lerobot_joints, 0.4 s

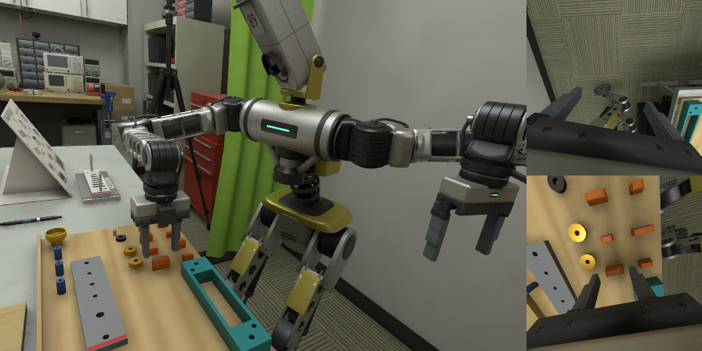R joints 75 23 -82 100 -103 95 -1, 416 -50 65, 0 0 -100, -97 25 0, 52. L joints 80 128 -64 133 -73 99 -113, 169 450 206, 0 0 -100, 86 -51 0, 110. Torso joints 310. Base. Camera 743 481 441, -74 -60 -30, -65 75 11
{"right_j1.pos": 75.2, "right_j2.pos": 23.2, "right_j3.pos": -81.7, "right_j4.pos": 99.6, "right_j5.pos": -102.9, "right_j6.pos": 94.9, "right_j7.pos": -0.6, "right_grip.pos": 47, "left_j1.pos": 80.3, "left_j2.pos": 127.8, "left_j3.pos": -63.5, "left_j4.pos": 132.5, "left_j5.pos": -72.9, "left_j6.pos": 99.4, "left_j7.pos": -112.9, "left_grip.pos": 100, "t1.pos": 310.2, "forward.pos": 0.0, "left.pos": 0.0, "turn_left.pos": 0.0}

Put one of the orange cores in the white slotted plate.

{"right_j1.pos": 74.8, "right_j2.pos": 23.0, "right_j3.pos": -81.9, "right_j4.pos": 99.5, "right_j5.pos": -103.4, "right_j6.pos": 94.4, "right_j7.pos": -0.3, "right_grip.pos": 47, "left_j1.pos": 80.3, "left_j2.pos": 127.8, "left_j3.pos": -63.5, "left_j4.pos": 132.5, "left_j5.pos": -72.8, "left_j6.pos": 99.4, "left_j7.pos": -112.9, "left_grip.pos": 100, "t1.pos": 310.1, "forward.pos": -0.1, "left.pos": 0.0, "turn_left.pos": 0.0}
